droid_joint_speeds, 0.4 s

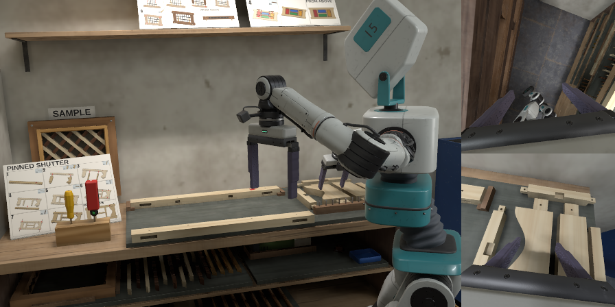R joints 105 100 -121 132 -131 81 94, 343 -502 76, 26 -39 -88, -82 -57 0, 93. L joints 148 81 -117 111 -71 115 -86, 330 419 306, 0 0 -100, 88 -47 0, 128. Torso joints 335. Base. Camera -14 1515 620, 38 -91 -19, -92 -38 -4

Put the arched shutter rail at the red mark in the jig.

[-0.09, -0.09, -0.09, -0.07, -0.10, -0.13, 0.12, 0.27, 0.00, 0.00, 0.00, 0.00, 0.00, 0.00, 0.00, 0.00, 0.000, 0.000, 0.000, 0.000]
